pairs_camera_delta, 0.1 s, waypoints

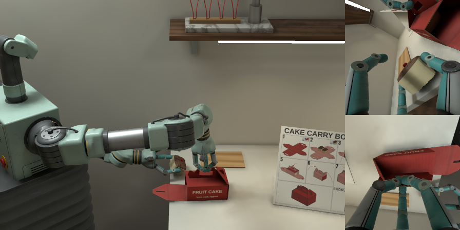R 129 205 1675, 14 85 52, -82 -19 54, 0, tips 0 -7 146, 6 1 145, -8 5 147. L 19 182 1818, 100 4 7, 1 85 -52, 85, tips 0 53 147, 39 -22 147, -46 -28 147. Base. Camera 1102, 0 -88 -48

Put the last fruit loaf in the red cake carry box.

R: position x=+0 y=+3 z=-6 rotation rx=+3.3 ry=-0.2 rz=+0.3 grip=+12 thumb thumb_x=+0 thumb_y=+16 thumb_z=-10 index index_x=-19 index_y=-8 index_z=-14 middle middle_x=+23 middle_y=-14 middle_z=-17 | L: position x=+19 y=+0 z=+2 rotation rx=+0.1 ry=-0.4 rz=-0.4 grip=-17 thumb thumb_x=+0 thumb_y=-6 thumb_z=+0 index index_x=-2 index_y=+1 index_z=+0 middle middle_x=+6 middle_y=+5 middle_z=+0 | base forward=+0 left=+0 turn_left=+0.0
